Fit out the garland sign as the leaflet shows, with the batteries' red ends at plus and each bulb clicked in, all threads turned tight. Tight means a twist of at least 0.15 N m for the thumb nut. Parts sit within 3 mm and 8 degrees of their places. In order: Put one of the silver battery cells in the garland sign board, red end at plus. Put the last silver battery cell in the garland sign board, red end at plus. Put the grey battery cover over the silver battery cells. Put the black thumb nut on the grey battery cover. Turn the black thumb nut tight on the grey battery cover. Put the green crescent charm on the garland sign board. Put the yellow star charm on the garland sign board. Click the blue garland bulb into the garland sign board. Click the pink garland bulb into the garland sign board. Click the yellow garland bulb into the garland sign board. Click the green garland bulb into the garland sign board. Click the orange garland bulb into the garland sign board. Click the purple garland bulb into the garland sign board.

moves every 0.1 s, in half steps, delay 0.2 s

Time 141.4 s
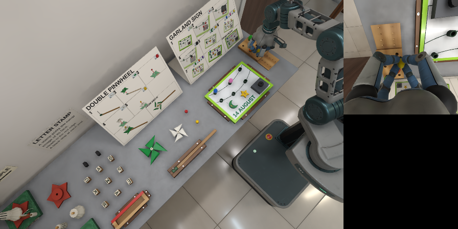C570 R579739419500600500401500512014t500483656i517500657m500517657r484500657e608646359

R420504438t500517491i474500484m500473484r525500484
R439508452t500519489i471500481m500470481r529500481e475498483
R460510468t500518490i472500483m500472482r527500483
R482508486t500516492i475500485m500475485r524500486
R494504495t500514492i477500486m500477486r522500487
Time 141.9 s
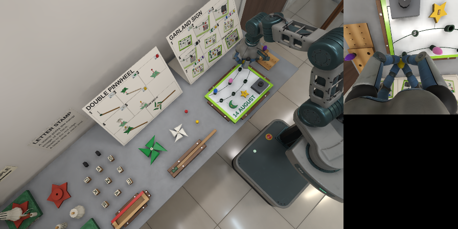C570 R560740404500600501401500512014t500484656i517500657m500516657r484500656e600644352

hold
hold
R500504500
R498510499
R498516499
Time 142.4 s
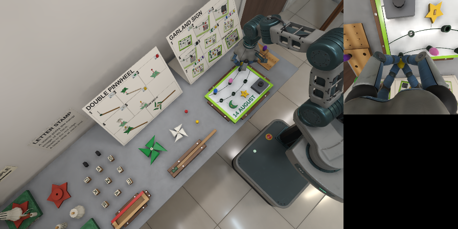C570 R560741404500600500401500512014t500483656i517500657m500517657r484500657e599644352

R498518499
R500520500
R501522498
R500520500
R500516500
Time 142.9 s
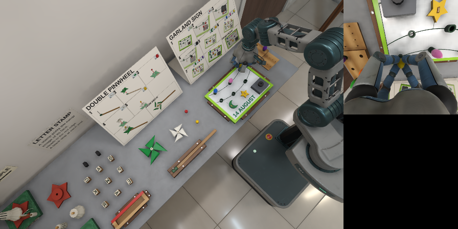C570 R559746404500600500401500512014t500483656i517500657m500517657r484500657e598646353

R500518500t500517491i474500484m500473483r525500484
R501520498t500519490i471500482m500470481r528500482
R501520498t500521488i468500478m500468478r532500478
hold
R501512498
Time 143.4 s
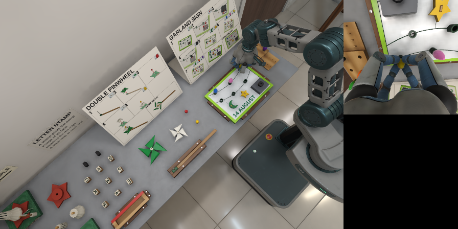C570 R559746404499600501401499512014t500484656i517500656m500516656r484500656e598646354

R501504498
R501498498
R501494498
hold
R498494499
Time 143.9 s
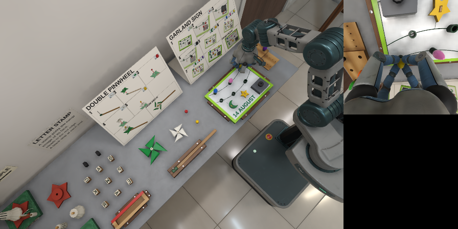C570 R560746404500600500401500512013t500484656i517500656m500516656r484500656e598646353

R498494499
hold
Rt500516491i475500485m500475485r525500485
R500498500t500506498i491500496m500491496r509500496
R500502500t500499500i501500500m500501500r499500500
Rt500497500i503500500m500503500r497500500
R498500499t500495499i505500499m500505499r495500499
R498488499t500490500i509500500m500510500r489500500
R502470501t500489500
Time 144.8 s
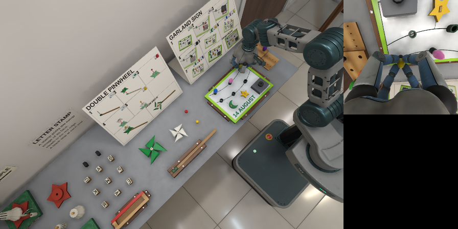C570 R559746404500600500401500512021t500480656i520500657m500519657r481500657e598646353

R506452510t500494501m500506501r494500501
R512442524t500499501
R522450557
R535468588
R542486605
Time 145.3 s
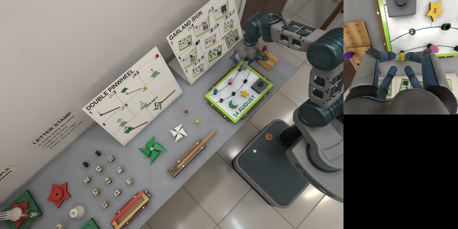C570 R561735408500600501401500512038t500471657i528500657m500528657r472500657e600645353

R543496608
R543502608
R543508608
R540528600
R534548586
